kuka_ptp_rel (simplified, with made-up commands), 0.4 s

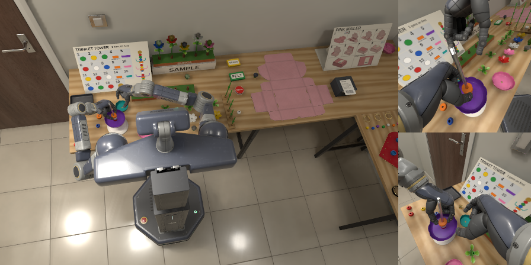R joints 2 64 -69 85 49 -64 54, 459 189 233, -21 36 -91, 87 50 0, 30, tips 15 16 125, 15 79 125, 6 44 77, -10 40 67, -22 39 60. L joints 78 38 -66 97 75 -87 -18, 427 247 157, -21 -37 -91, -87 50 0, 16, tips 15 -23 125, 15 -64 125, 6 -44 67, -10 -41 60, -21 -41 54. Torso joints 591. Base. Camera -390 35 1685, 38 -15 -91, -17 -98 8

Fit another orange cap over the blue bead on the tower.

R: GRIP(96.0)
R: SET_thumb({thumb_x -1.2, thumb_y -40.3, thumb_z -17.3})
R: SET_index({index_x 5.3, index_y 37.1, index_z -15.8})
R: SET_middle({middle_x -1.8, middle_y 80.3, middle_z 19.7})
R: SET_ring({ring_x -2.4, ring_y 84.6, ring_z 32.6})
R: SET_little({little_x -9.8, little_y 81.1, little_z 27.0})
L: GRIP(0.8)
